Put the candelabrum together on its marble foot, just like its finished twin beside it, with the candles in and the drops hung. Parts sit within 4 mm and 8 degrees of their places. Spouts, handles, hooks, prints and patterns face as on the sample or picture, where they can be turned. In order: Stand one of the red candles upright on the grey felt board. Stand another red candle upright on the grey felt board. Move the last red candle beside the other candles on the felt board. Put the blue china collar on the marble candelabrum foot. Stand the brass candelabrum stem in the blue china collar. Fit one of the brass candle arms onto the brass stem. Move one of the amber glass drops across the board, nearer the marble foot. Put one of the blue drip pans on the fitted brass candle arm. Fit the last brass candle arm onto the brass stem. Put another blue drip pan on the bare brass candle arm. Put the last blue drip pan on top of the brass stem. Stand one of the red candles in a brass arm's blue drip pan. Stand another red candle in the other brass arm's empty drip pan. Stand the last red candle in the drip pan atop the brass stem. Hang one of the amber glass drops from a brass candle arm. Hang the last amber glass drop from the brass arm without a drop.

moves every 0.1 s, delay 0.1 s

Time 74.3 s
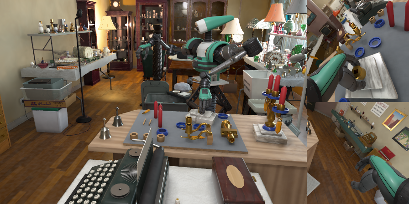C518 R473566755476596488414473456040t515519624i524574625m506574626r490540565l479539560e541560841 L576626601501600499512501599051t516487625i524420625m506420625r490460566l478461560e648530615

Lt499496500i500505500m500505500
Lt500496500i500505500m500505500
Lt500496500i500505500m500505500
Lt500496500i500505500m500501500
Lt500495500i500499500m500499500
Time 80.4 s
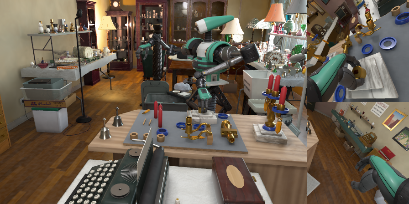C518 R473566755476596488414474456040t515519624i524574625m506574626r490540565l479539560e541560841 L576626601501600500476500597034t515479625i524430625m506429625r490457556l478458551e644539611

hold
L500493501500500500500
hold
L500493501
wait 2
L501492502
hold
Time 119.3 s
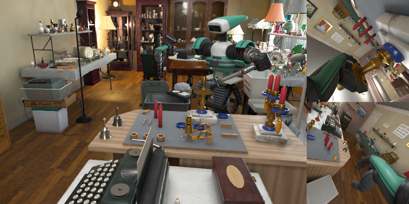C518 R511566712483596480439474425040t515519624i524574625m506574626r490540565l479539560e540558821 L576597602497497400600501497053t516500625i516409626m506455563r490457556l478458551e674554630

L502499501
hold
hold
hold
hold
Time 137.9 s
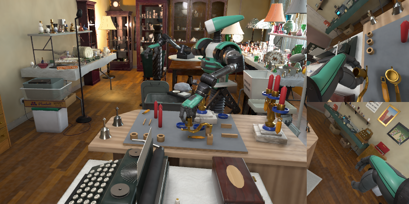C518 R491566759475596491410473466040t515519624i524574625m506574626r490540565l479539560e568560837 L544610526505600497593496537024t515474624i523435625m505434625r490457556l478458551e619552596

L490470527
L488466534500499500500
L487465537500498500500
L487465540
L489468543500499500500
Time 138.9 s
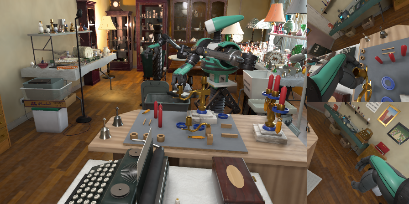C518 R491566759475596491410473466040t515519624i524574625m506574626r490540565l479539560e568560837 L536579567504600496591498542024t515474624i523435625m505434625r490457556l478458551e636549596

L506486553501499499500
L506487552501499499500
L506487551501499499500
L506490546501499499500
L505494538
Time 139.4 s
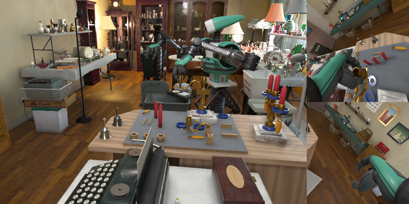C518 R491566759475596491410473466040t515519624i524574625m506574626r490540565l479539560e568560837 L539572595504600495589498545024t515474624i523435625m505434625r490457556l478458551e640549596

L503503525501500500500
L502511513
L501509505501500499500
hold
L500500500
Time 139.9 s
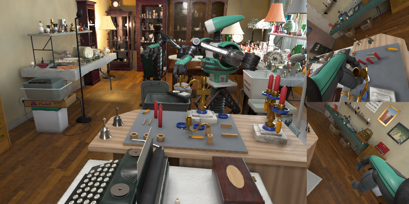C518 R491566759475596491410473466040t515519624i524574625m506574626r490540565l479539560e568560837 L541574604505600496589498546024t515473624i523435625m505434625r490457556l478458551e640549596

Lt503475492i499512496m500513494
hold
L502501500499499503500
L503503499499498505500
L503504499
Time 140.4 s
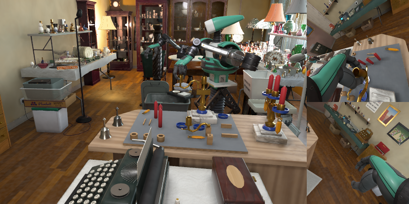C518 R491566759475596491410473466040t515519624i524574625m506574626r490540565l479539560e568560837 L541575604502600495589500547024t515474624i524435625m506434625r490457556l478458551e641550596

L502504500500500501500
L500505501
L499505501
L500505500
L501504500
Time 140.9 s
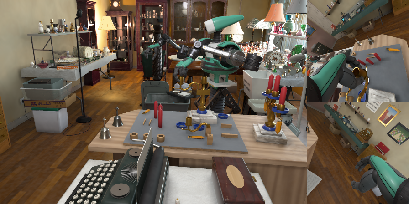C518 R491566759475596491410473466040t515519624i524574625m506574626r490540565l479539560e568560837 L541578604500600495588502547024t515474624i524435625m506435625r490457556l478458551e643550597

L501502500
hold
hold
L499503500
L499506500500500499500
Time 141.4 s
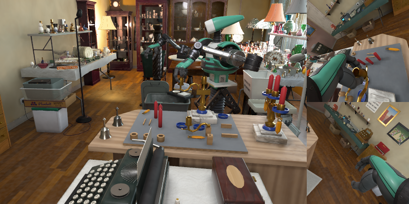C518 R491566759475596491410473466040t515519624i524574625m506574626r490540565l479539560e568560837 L541579604500600495588502547024t515474624i524435625m506435625r490457556l478458551e644551597

L500507500
L500507500500499499500
L500507500
L500506500
L500503500
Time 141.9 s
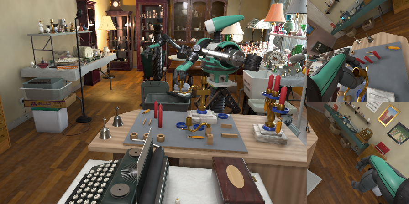C518 R491566759475596491410473466040t515519624i524574625m506574626r490540565l479539560e568560837 L541583604501600495588501548024t515474624i524435625m506435625r490457556l478458551e644551597

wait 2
L501500500t502480494i498509497m500509496
Lt501493499i499503499m500503499
Lt500501500i500499500m500499500
Lt500502500
Lt500502500i500499500m500499500
Lt500502500i500498500m500499500
Lt500505500i500495500m500495500r500501501l500501501
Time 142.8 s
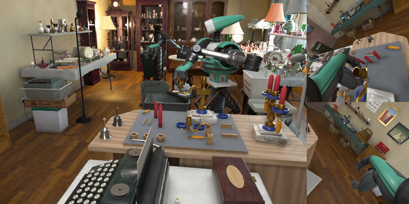C518 R491566759475596491410473466040t515519624i524574625m506574626r490540565l479539560e568560837 L541584604501600495588501548029t515476624i524432625m506431625r490457556l478458551e644551597

Lt500507500i500491500m500491500r500501502l501502505
Li500493500m500493500r500500505l500501503
Lt500503500i500497500m500497500r500501504l501502505
Lr500501506l500500503
hold
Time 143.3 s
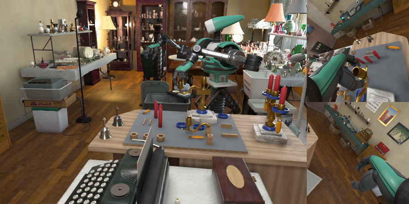C518 R491566759475596491410473466040t515519624i524574625m506574626r490540565l479539560e568560837 L541584604501600495588501548044t515483624i524424625m506423625r490459561l478460556e644551597

Lr500501504l500500502
Lr500500502
Lt500499500
Lr500500501l501500501
hold
L500498500l501501501
L500490500
L500482500
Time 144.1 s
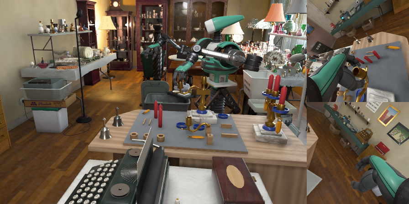C518 R491566759475596491410473466040t515519624i524574625m506574626r490540565l479539560e568560837 L541583604501600495588501548044t515483624i524424625m506423625r490460566l479460559e644551597

L500478500
L500478497
L502484486500495500500
L505491474500489500500
L508498462500485501500
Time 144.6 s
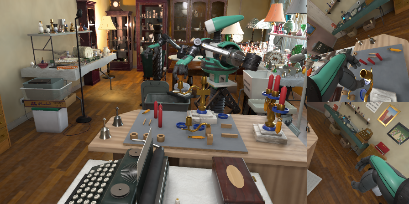C518 R491566759475596491410473466040t515519624i524574625m506574626r490540565l479539560e568560837 L542573601501600495587501550044t515483624i524424625m506423625r490460566l479461560e642550596

L510502455500483501500
L510504452500481501500
L510505452500481501500
L510506453499481501500
L510508453499481501500
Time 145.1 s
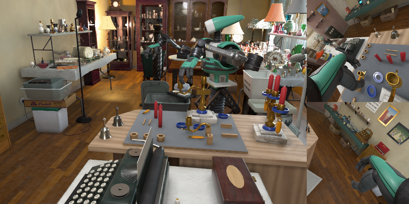C518 R491566759475596491410473466040t515519624i524574625m506574626r490540565l479539560e568560837 L547574578501600497566502575044t515483624i524424625m506423625r490460566l479461560e644550597

L510513453499481501500
L510520453500482501500
L509528457500483501500
L509536462499485500500
L507543468499488500500
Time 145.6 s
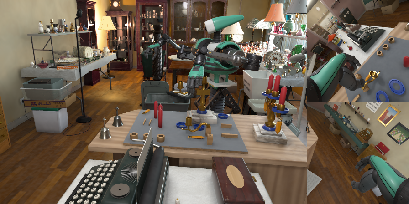C518 R491566759475596491410473466040t515519624i524574625m506574626r490540565l479539560e568560837 L552583552500600498536502593044t515483624i524424625m506423625r490460566l479461560e643550597

L506546473499490501500
L506548476499491501500
L506548478499491501500
L505544481500492501500
L504537484500494500500
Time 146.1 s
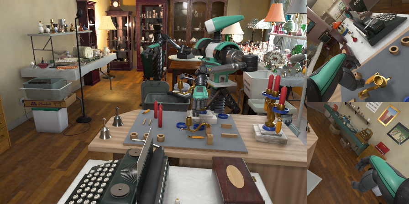C518 R491566759475596491410473466040t515519624i524574625m506574626r490540565l479539560e568560837 L556608537500600497516503599044t515483624i524424625m506423625r490460566l479461560e639551596

L503528487499496500500
L502520492499497500500
L501510496
L500502499500499501500
hold
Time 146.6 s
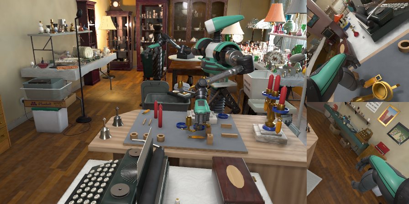C518 R491566759475596491410473466040t515519624i524574625m506574626r490540565l479539560e568560837 L557622531501600497509503600044t515483624i524424625m506423625r490460566l479461560e633553595

L500499500500500500500
L500500500
hold
Lt500503500i499495501m500505498
Lt500512501i497486502m499520487
Lt500522500i496477500m499527471
Lt500522499i494478497m500525459
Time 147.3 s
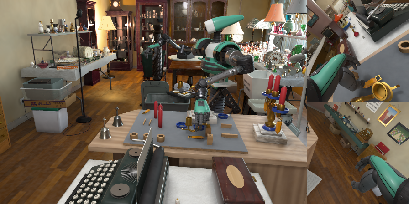C518 R491566759475596491410473466040t515519624i524574625m506574626r490540565l479539560e568560837 L557622531500600497508503600047t515487625i523417627m506432621r490460566l479461560e633553595

Lt500518498i494486497m501512466
Lm501504484
Li498498499m501501494
Lm500500496
hold
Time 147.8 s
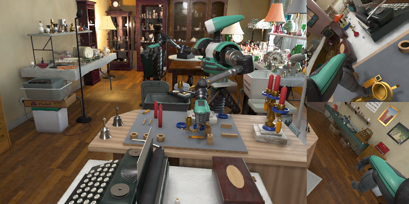C518 R491566759475596491410473466040t515519624i524574625m506574626r490540565l479539560e568560837 L557622531500600497508503600071t515512623i516395624m506457578r490460566l479461560e633553595

hold
hold
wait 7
L500503500t500495501i500504501
L500507500t500490502i500511502
L500510501t500491501i500511501
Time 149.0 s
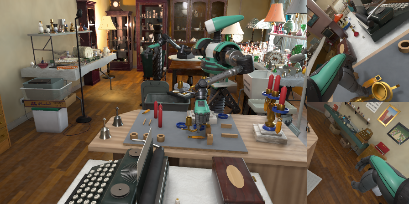C518 R491566759475596491410473466040t515519624i524574625m506574626r490540565l479539560e568560837 L557623531500600497508503600067t515509624i515397624m506456574r490460566l479461560e633553595

L500510501t500493501i500508501
L500508500t500495500i500504500
L500507500t500499500i500503500
L500505500t500494501i500508501m500500499r500500499l500500499
Lt500499500i500501500m500500501r500500499l500499500
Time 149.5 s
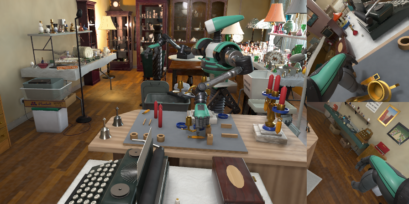C518 R491566759475596491410473466040t515519624i524574625m506574626r490540565l479539560e568560837 L557628531500600497508503600052t515500625i515409625m506456574r490460566l479461560e631554595

Lt500499500i500498500m500500501r501500500l500499500
Lr500500501l500500501
L500500500
L499504500500500497500
L499508500500500493500
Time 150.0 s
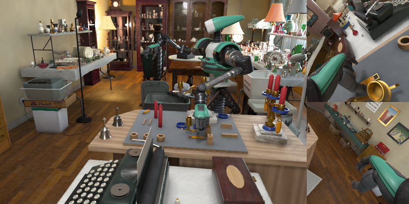C518 R491566759475596491410473466040t515519624i524574625m506574626r490540565l479539560e568560837 L557628531501600497508503600050t515498625i515409626m506456575r490460567l479461560e631554595

L499509500499500492500
L499509500499500494500
L499510500500500496500
L501510500500500497500
L500510500
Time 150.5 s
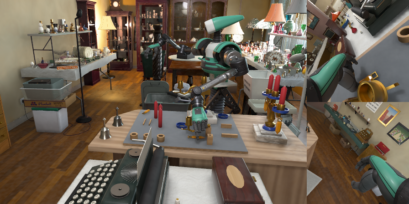C518 R491566759475596491410473466040t515519624i524574625m506574626r490540565l479539560e568560837 L557634531512599496509503600050t515498625i515409626m506456575r490460567l478461560e625557596

L500509500
L500509500
L500508500
L500505500
hold
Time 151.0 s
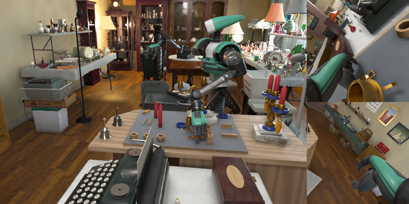C518 R491566759475596491410473466040t515519624i524574625m506574626r490540565l479539560e568560837 L557639530512599496509503600050t515498625i515409626m506456575r490460567l478461560e622558596

L500500500500500499500
hold
hold
Lt500499500i500502500
Lt500493500i500508500
Lt500490500i500511500
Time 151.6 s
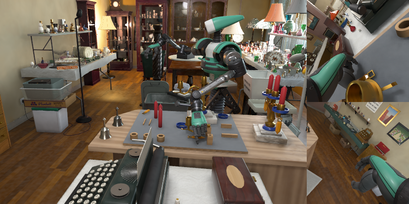C518 R491566759475596491410473466040t515519624i524574625m506574626r490540565l479539560e568560837 L557639530513599496509503600050t515498625i515409626m506456575r490460567l478461560e622558596

Lt500490500i500511500
Lt500490500i500505500
Lt500500499i500502500r500500499
Lt501491499i501510498m500500498r500500498l500500498
Lt501482497i501520496m500500497r500500497l501500497
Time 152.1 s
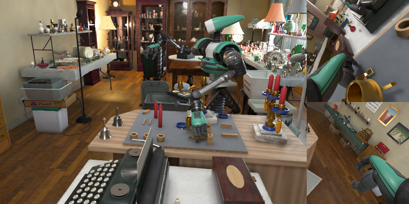C518 R491566759475596491410473466040t515519624i524574625m506574626r490540565l479539560e568560837 L557639531513599496509502600034t515488625i515422626m506456575r490460566l478461560e622558596

Lt502476496i502522495m500500497r500500497
Lt500503501i499491502m500500502r500500502l500500501
Lm500500502r500500502
Lt499514502i498482502m500500502l500500502
Li499494500
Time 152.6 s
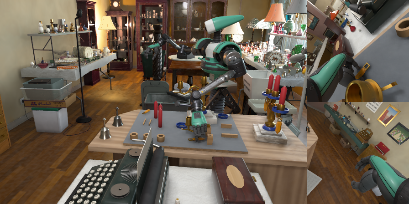C518 R491566759475596491410473466040t515519624i524574625m506574626r490540565l479539560e568560837 L557639530513599496509503600021t515478624i516428625m506456574r490460565l479461559e622558596

Li500499500
hold
Lt500502500
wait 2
L501500500500495502500
L501501500499491503500
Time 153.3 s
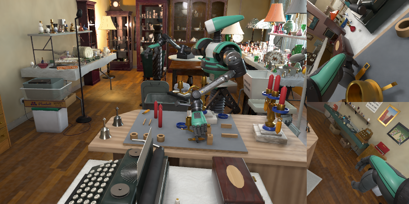C518 R491566759475596491410473466040t515519624i524574625m506574626r490540565l479539560e568560837 L557639530513599496509503600030t515484624i515422625m506457574r490460566l479461560e622558596

L501502500499490503500
L501502501500490502500
L501503500500489502500
L501503500500490502500t503501501
L500503500499494502500
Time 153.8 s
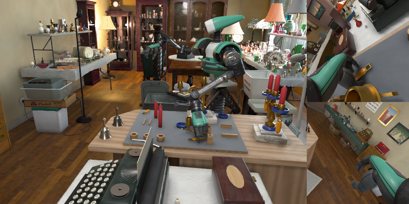C518 R491566759475596491410473466040t515519624i524574625m506574626r490540565l479539560e568560837 L558639530509600498490503599030t512485624i515422625m506457574r490460566l479461560e620559597

Lt506500501
hold
Lt507500501
Lt506497500i500503500
Lt504495500i500505500
Lt504494500i500505500
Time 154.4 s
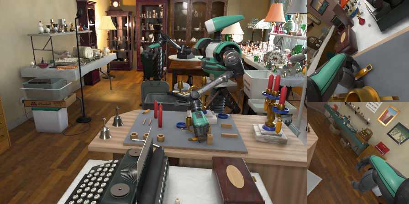C518 R491566760475596491410473466040t515519624i524574625m506574626r490540565l479539560e568560837 L558639531507600498485503599029t512484625i515423625m506457574r490460566l479461560e619559597

Li500505500
Lt504494500i500505500
Lt503494500i499505500
Li499505500
Lt503494500i500506500
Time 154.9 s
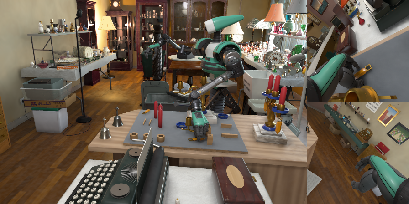C518 R491566760475596491410473466040t515519624i524574625m506574626r490540565l479539560e568560837 L558639531507600498485503599023t512481625i515431626m506457574r490460566l479461560e619559597

Lt503493500i501506500
Lt503493500i501506500
Lt502492500i500506500
Lt502492500i500506500
Lt502491499i501506500
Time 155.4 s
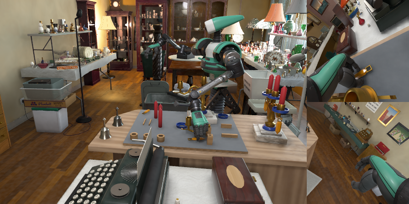C518 R491566760475596491410473466040t515519624i524574625m506574626r490540565l479539560e568560837 L557639531507600498485503599015t513478625i516440626m506457574r490460566l479461560e619559597

Lt502490499i501507500
Lt501490499i500503500
L501504498500500499500t502492498i501505498
Lt502490498i501507497m500500497r500500498l500500497
Lr500500497l501500497
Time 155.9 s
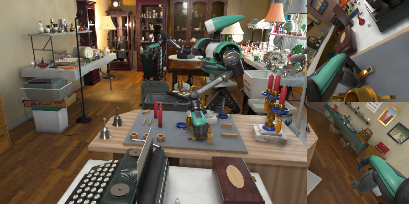C518 R491566760475596491410473466040t515519624i524574625m506574626r490540565l479539560e568560837 L557639531507600498485503599010t514475625i516444626m506457574r490460566l479461560e619560597

Lm500500497r500500497
Lm500500497r500500497l501499498
hold
Lm500500497r500499498l500500498
L502501498
L502498498m500500498r500499498l500499498
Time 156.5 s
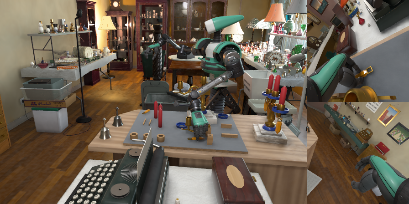C518 R491566760475596491410473466040t515519624i524574625m506574626r490540565l479539560e568560837 L557639531507600499485503599010t514476625i516445626m506456568r490460561l479460555e619560597

L501495497
L500493498
L500492500
L500491500
L500492499
